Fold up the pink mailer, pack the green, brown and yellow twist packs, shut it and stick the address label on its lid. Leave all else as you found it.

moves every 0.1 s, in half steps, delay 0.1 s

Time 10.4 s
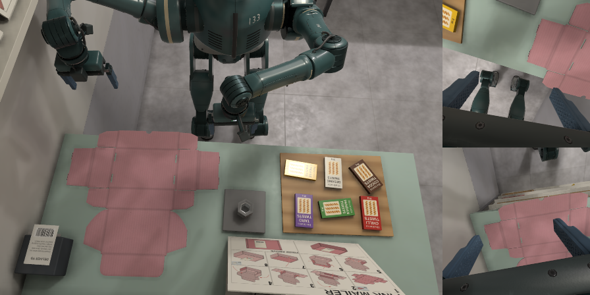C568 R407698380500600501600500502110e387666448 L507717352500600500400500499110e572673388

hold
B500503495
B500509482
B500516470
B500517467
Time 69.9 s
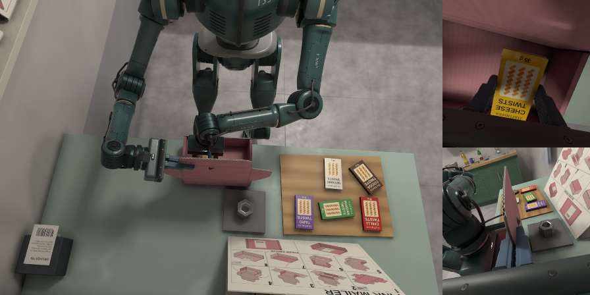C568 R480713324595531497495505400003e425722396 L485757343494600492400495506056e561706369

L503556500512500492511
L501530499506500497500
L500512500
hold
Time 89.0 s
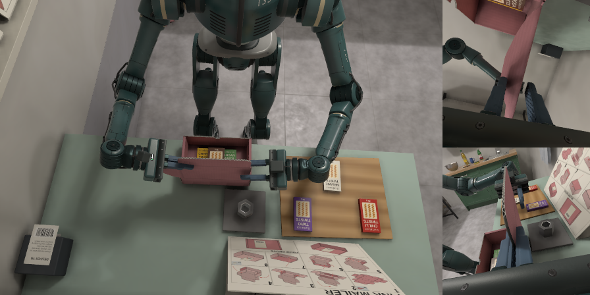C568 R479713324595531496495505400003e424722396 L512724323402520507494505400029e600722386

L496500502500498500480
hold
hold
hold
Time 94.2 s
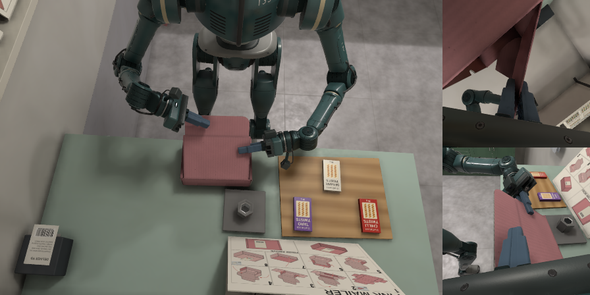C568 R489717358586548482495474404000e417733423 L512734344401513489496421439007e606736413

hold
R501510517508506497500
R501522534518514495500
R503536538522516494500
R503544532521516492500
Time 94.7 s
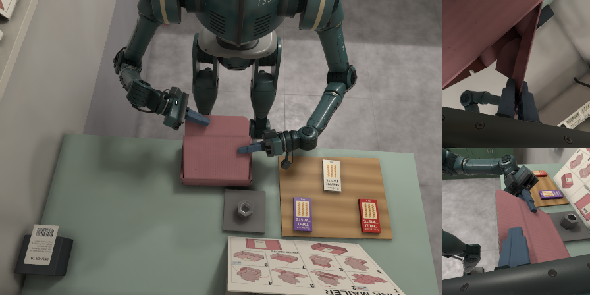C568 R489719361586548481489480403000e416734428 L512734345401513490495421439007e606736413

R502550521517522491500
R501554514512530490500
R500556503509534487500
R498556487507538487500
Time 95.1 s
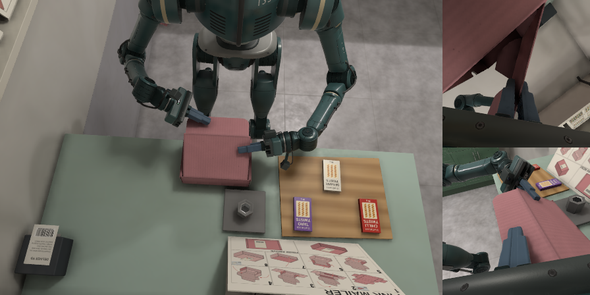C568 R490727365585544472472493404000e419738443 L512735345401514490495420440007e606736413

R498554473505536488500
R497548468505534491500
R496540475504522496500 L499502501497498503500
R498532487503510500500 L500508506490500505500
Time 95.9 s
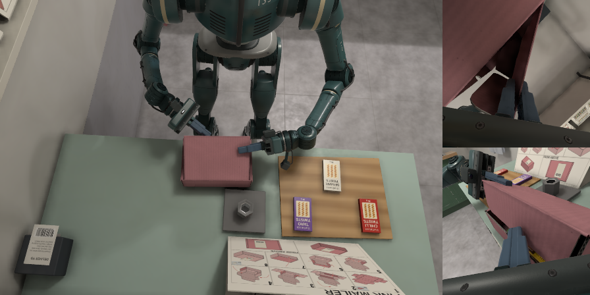C568 R489743360577537448444500417000e430742458 L512737346402511487497414450007e605738417

R500522506 L500518511483502503500
R500512506 L500518511486502503500
R500504506 L500514508492502503500
hold
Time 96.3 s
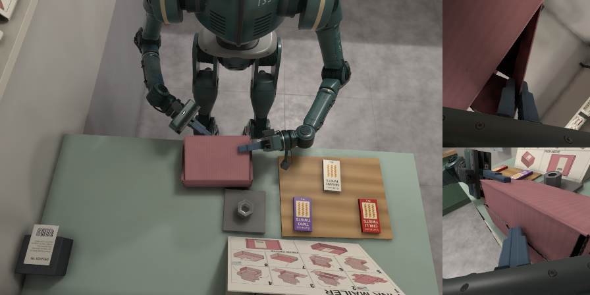C568 R490747362577537448444500417000e430742461 L512740347401508485498408462007e603740420

hold
L497506503501502501500
R501504499 L500506503501502501510
R501512499500498500500 L501508501501500501509
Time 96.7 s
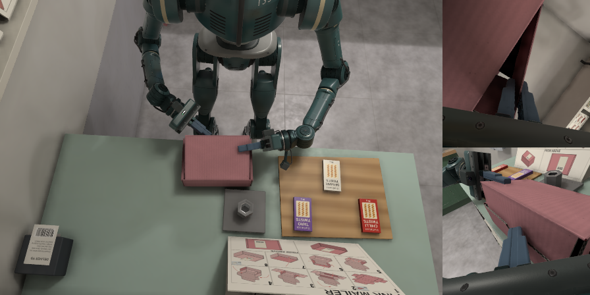C568 R490747362577538448444500417000e430742462 L512740348401508485498407464007e603740421

R503522500500496500500 L504508498501498501513
R503522500 L507504498
L513504498
L537500499
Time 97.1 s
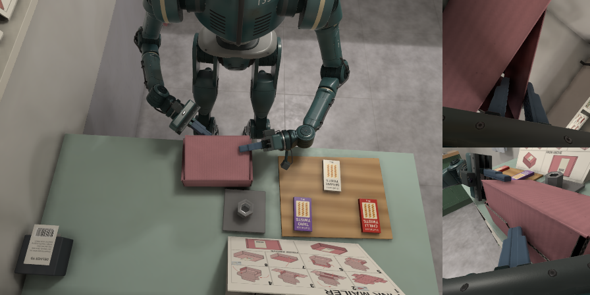C568 R490748362578536449445499416000e430742462 L513742348401507485499407464022e603740422

L561498499
L572496502
R501516501 L568494500497500497500
R502502513 L544478494488508478500
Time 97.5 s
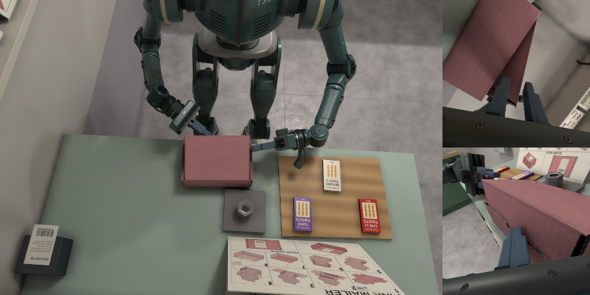C568 R490748362578535448445499416000e430742462 L525741349402508484499407464022e608738425

R495486526504498504536 L515458487479516455478
R452478534 L491450486473520444500
R404480533495496506500e446462540 L473454494471520443500
R382488518477482519500e436458522 L445476503473520447500
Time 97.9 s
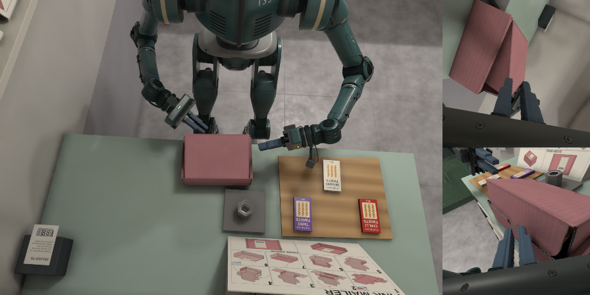C568 R483745367578538450446499416013e427739465 L528733346407536492466408480009e618729415

R382494497460470534500 L421496511474518449500
R383496476456474541500 L409508516474518451500
R382498459463484542500 L412510519477516454500
R385496439476502540500 L424522523483512465500
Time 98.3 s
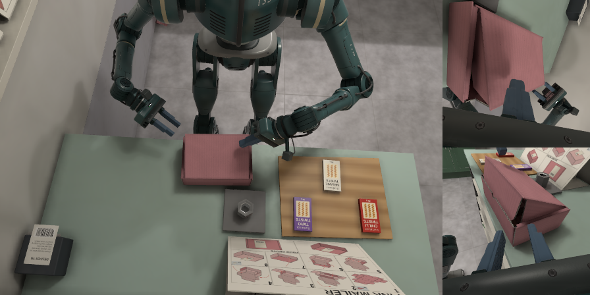C568 R458743365576543452465465413036e414731466 L512732349426567494433426504000e612723395

R384494422484516540500 L440536523489506479500
R385492415487524540500 L465542520494504492500
R385492412487526540500 L488542516
R385494412489526539500 L500544511500500500500
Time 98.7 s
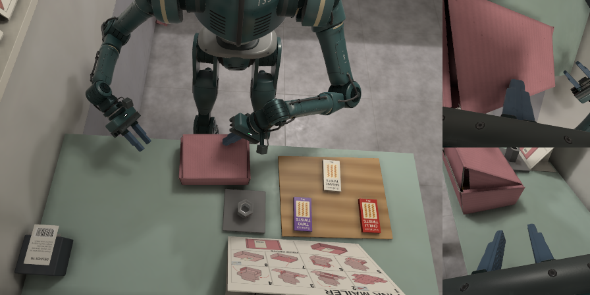C568 R434742349556556439470445422036e405727457 L501739353435576492424436512000e600723388

R385494412489526539500 L502544510
R384494414487526540500 L502542507
R385494415487526540500 L502540504
R386494414487526540500 L500526503
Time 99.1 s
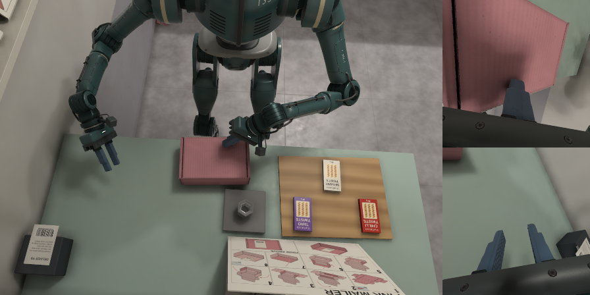C568 R410741330527562426475431433036e400723445 L501748355435575491424436512000e601727392

R385494412487526540500 L501514501
R385496412487526540500
R386496414487526540500
R388496415487524540500
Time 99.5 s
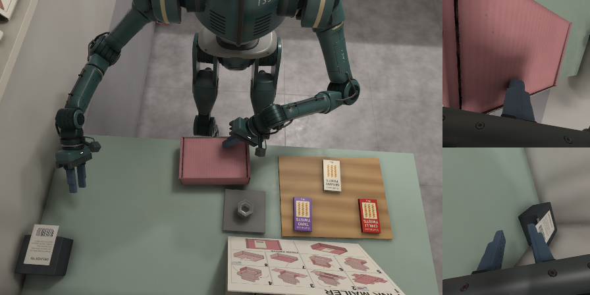C568 R385740312495558419485419443036e400721431 L501749355434575491425435512000e602727393

R397496420490522537500
R436498449494516524500
hold
R500502497
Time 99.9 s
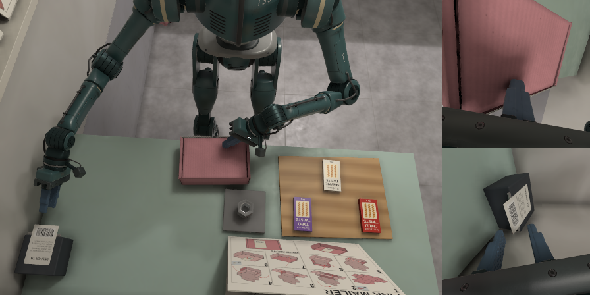C568 R368739298473550417497414449036e404719415 L501749355434575491425435512000e602727393

hold
R501506496 L501506501
R496522480494500500500 L507480498
R492540465490500502500 L517450497501500496500
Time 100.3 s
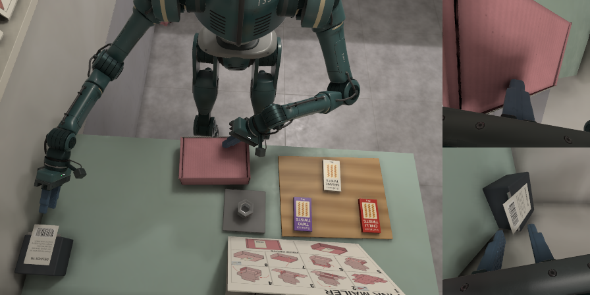C568 R368739298473549417496413450036e405719415 L501748355435575491424436512000e602727393

R487544455489500500500 L536438485500498494500
R487538452492500500500 L556446475501496490500
R487524455493500502500 L565456471500496489500
R489510462494500500484 L561460472500498489500
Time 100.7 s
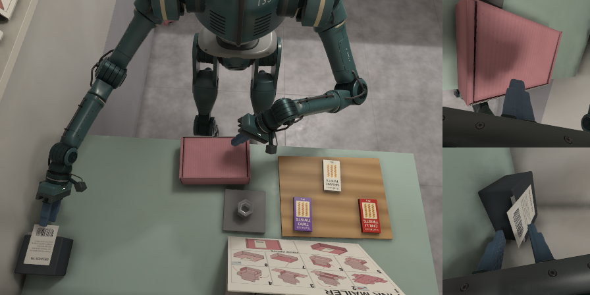C568 R365748289473543414497410456036e409718406 L510737351439579490421440510000e605722389

R491500478 L538476483500498494500
R496494493 L514490494
R500496500
hold
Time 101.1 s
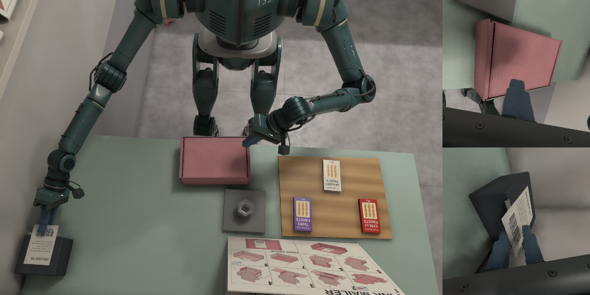C568 R364748285473541413497409458020e411713399 L517733348442581490419443509000e610717388

hold
R500500500500500500480
hold
hold
hold
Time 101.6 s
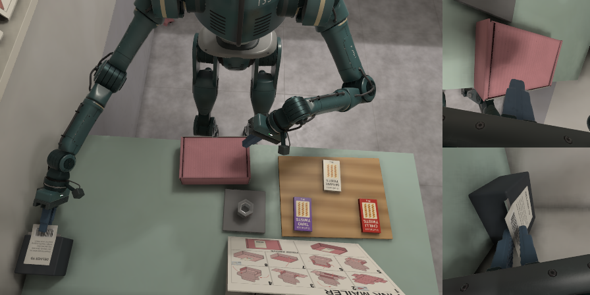C568 R364748285473541413497409458007e411713399 L517733348442581490419443509000e610717388

R500500500
hold
R500506503503500500500
R502496504506500500500
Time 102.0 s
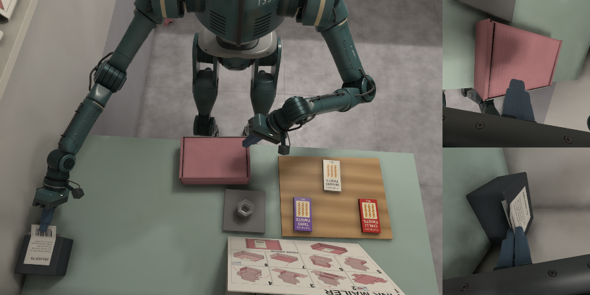C568 R364747284473541413497409459000e411713399 L517733348442581490419443509000e609717388

R503484508508500500500
R503474511508500500500
R503466511507500498500
R503458511511500497500
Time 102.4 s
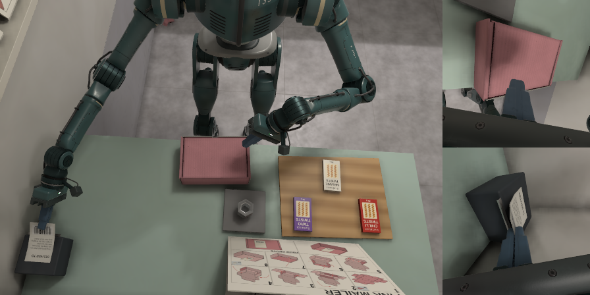C568 R364743286473545415497411454000e410713401 L517733348442581490419443509000e609717388

R505442513515500498500
R505428515517500499500
R506432514514500499500e476472502
R503460508510500498500
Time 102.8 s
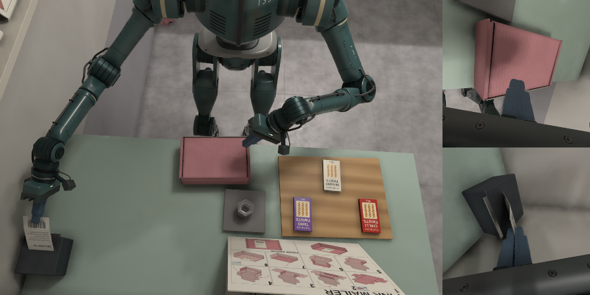C568 R365730289473554420496417445000e406711402 L517733348442581490419443509000e609717388

R502486504
hold
hold
B499500500
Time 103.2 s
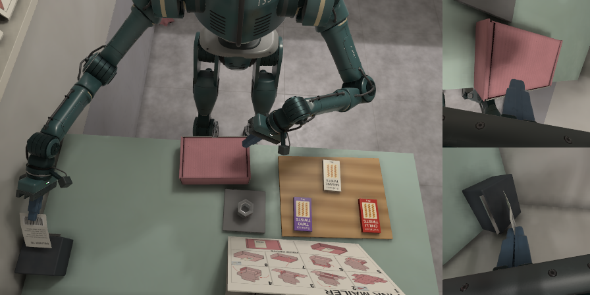C568 R366727290473557422495418442000e404708403 L517733348442581490419443509000e609717388

B490500500
B475500500
B460500500
R500494506499500501500 B451500500
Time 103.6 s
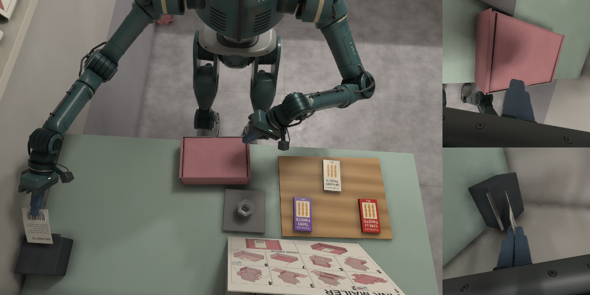C568 R366728296473557422495419442000e404708407 L517733354442581490419443509000e610717392

B451500500
B458500500
B473500500
hold
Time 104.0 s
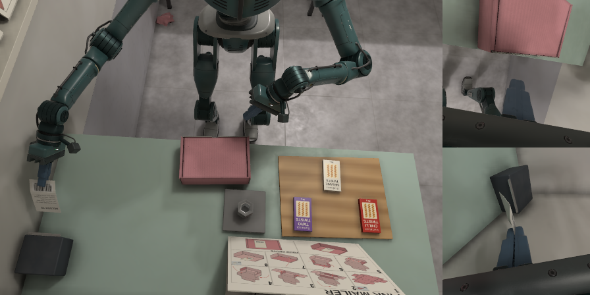C568 R368727316473556422496418443000e406708427 L519733374442581489419443510000e611717412

hold
L500504494
hold
hold
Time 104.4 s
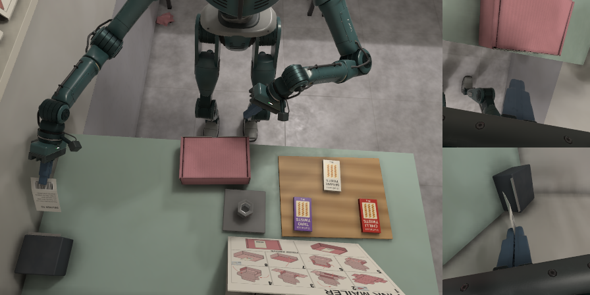C568 R368727316473556422496418442000e406708429 L519733374442581490419443509000e611718414

hold
hold
R549496515 L499500483
R599492532497498500500 L499500466
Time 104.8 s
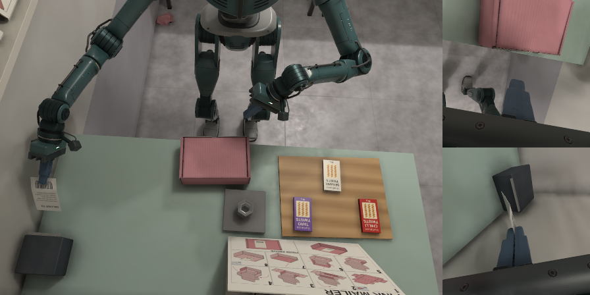C568 R368727316473556422496418443000e406708429 L519733374442581490419443509000e611718414

R625494539496498502500 L498500458
R622494539496498502500 L497498459
R623494538496498499500 L497500459
R623492538e521536525 L497500459
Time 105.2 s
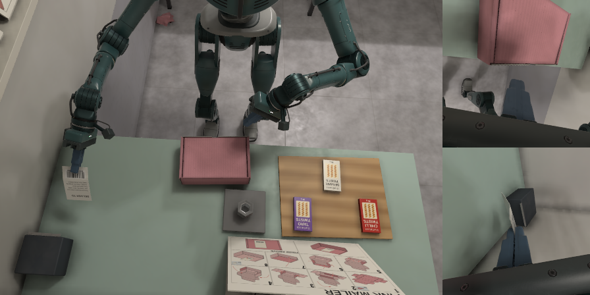C568 R393725325474554420497417445000e407718439 L518733366442581490419443509000e609716411

R625494539497498500500e523532519 L498500458
R625496539497496500500 L497500459
R623502538497496500500 L496500458
R623504538497498500500 L497500459
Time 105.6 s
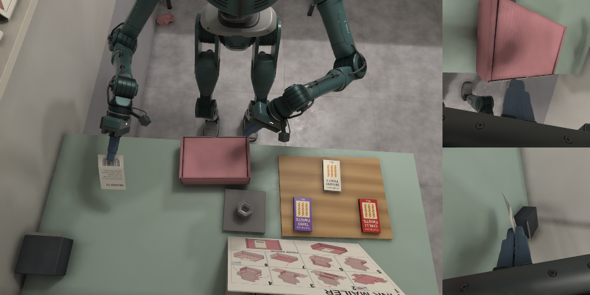C568 R419724333476552418498415447000e412726443 L518733357442581490419443509000e605715408

R623506538497498500500e550536500 L498498458
R623506538497498500500e551532498 L498500458
R623506538497498500500e558532496 L497500459
R623506538496498499500e564530496 L497500459
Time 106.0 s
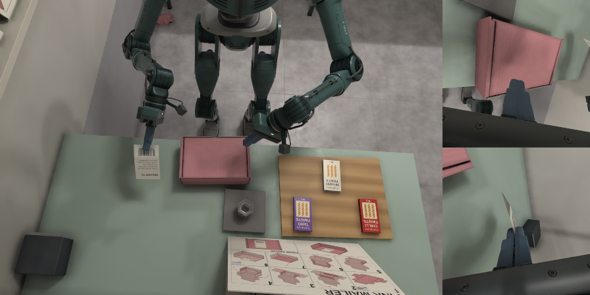C568 R445725342477550416499414449000e423734444 L517733348442581490419443509000e601713404

R623508535494498500500e569528496 L497498459
R623510530493498502500e572526496 L497500462
R622512521489498500500e573524497 L498500476
R617516513484500499500e571520503 L500500492
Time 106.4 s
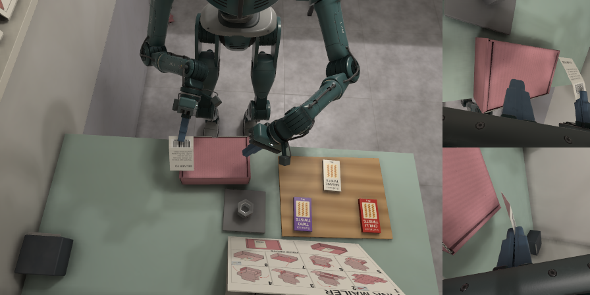C568 R471727349478545414500412453000e437740443 L517733340442581490419443509000e596710400

R592530509482500499500e551516515
R567538507480500501500e529514524
R534528504
R513510501
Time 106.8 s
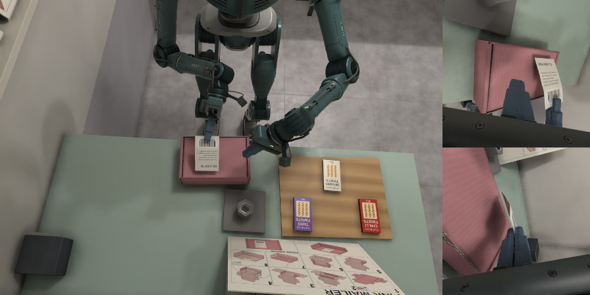C568 R489733351477534409500406465000e449743445 L517733340442581490419443510000e596710400

R503500500500498500500
R500500500
hold
hold
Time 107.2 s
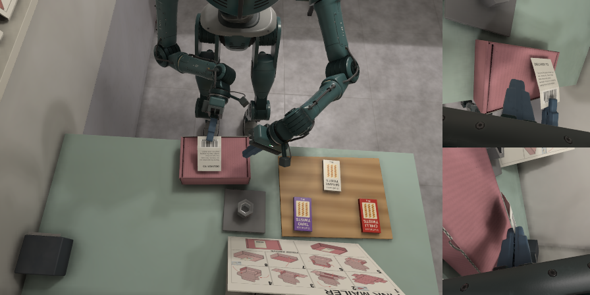C568 R489733351478534408500406466000e449744446 L517733340442581490419443509000e596710400

R499502499 L500500497
R497502497
hold
hold
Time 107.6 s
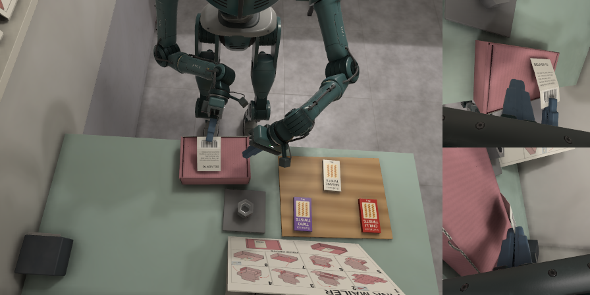C568 R489733351478534408500406466000e449744446 L517733339442581490419443509000e595710400

hold
R498506493
R495514487 L493502499
R497524492 L463512493
R499534501 L427526487
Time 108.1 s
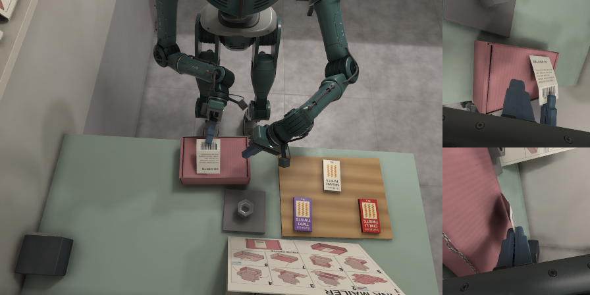C568 R489735349478534408500406466000e449743446 L516733339442581490419443509000e595710400

R500542511 L402536482
R499542516503500500500e491504519 L396542480
R501540514506500500500 L409544483499498499500
R499534510506500500500 L430546487
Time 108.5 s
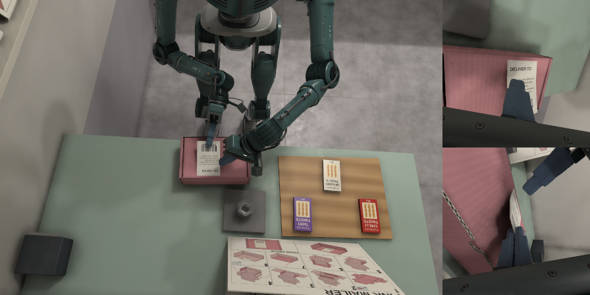C568 R489743351478535409500407464000e448744450 L496741335442581490419443509000e579709396

R500520506 L457546493
R501506501500500500514 L480540495
R501494501 L493524499
R503488503
